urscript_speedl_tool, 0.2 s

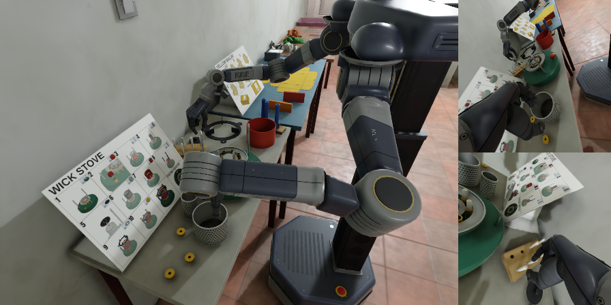R -156 585 965, 0 100 0, -80 0 -61, 9, tips 16 30 124, 15 64 125, 7 43 74, -10 40 66, -21 39 60. L -54 496 447, 0 100 0, 6 0 -100, 39, tips 15 -20 124, 23 -73 126, 6 -74 126, -10 -40 65, -21 -39 60. Base. Camera 700, -3 59 80, 100 4 0

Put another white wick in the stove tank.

speedl(in_tool([0.003, 0.004, 0.086, 0.00, 0.00, 0.00]), a=5) # right
rq_move(233) # right
set_thumb([0.000, 0.000, 0.000]) # right
set_index([0.000, 0.000, 0.000]) # right
set_middle([0.000, 0.000, 0.000]) # right
set_ring([0.000, 0.000, 0.000]) # right
set_little([0.000, 0.000, 0.000]) # right
speedl(in_tool([0.000, 0.000, 0.000, 0.00, 0.00, 0.00]), a=5) # left
rq_move(151) # left
set_thumb([0.000, 0.000, 0.000]) # left
set_index([0.000, 0.000, 0.000]) # left
set_middle([0.000, 0.000, 0.000]) # left
set_ring([0.000, 0.000, 0.000]) # left
set_little([0.000, 0.000, 0.000]) # left
set_base([0.000, 0.000, 0.00])
